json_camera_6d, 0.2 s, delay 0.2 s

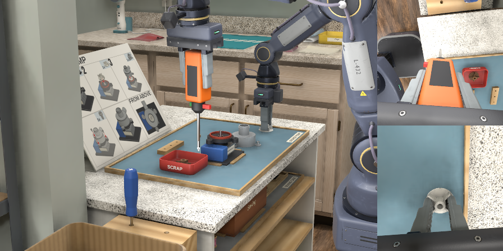R 236 -1 1913, 0 96 27, 43 -24 87, 22. L 18 -94 1310, 6 94 34, -79 -16 59, 42. Base. Camera 546, -1 -96 -27
{"right": {"position": [0.236, -0.001, 1.913], "rotation": [-0.902, -0.115, 0.417, 0.432, -0.245, 0.868], "gripper": 0.022}, "left": {"position": [0.018, -0.094, 1.310], "rotation": [-0.605, 0.310, -0.733, -0.794, -0.163, 0.586], "gripper": 0.042}, "base": [0.000, 0.000, 0.000]}

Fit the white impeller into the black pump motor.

{"right": {"position": [0.236, -0.017, 1.910], "rotation": [-0.902, -0.113, 0.417, 0.432, -0.246, 0.867], "gripper": 0.000}, "left": {"position": [0.017, -0.095, 1.310], "rotation": [-0.605, 0.310, -0.733, -0.794, -0.162, 0.586], "gripper": 0.032}, "base": [0.000, 0.000, 0.000]}
